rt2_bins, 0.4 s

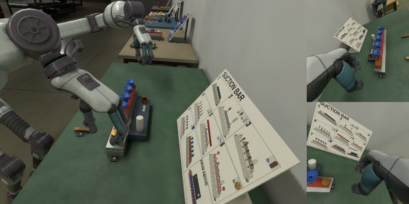R 857 -167 185, 0 0 -100, 100 -7 0, 50, tips 21 23 153, 34 93 155, 9 93 154. L 740 383 184, 0 1 -100, -82 57 1, 40, tips 22 -28 153, 33 -88 155, 9 -88 154. Base. Camera 1069 -444 497, -25 80 -54, 94 33 5

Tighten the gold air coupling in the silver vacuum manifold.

1 128 128 128 128 128 128 148 128 128 128 128 128 128 128 128 128 128 128 128 128 128 128 168 128 128 128 128 128 128 128 128 128 128 128 128
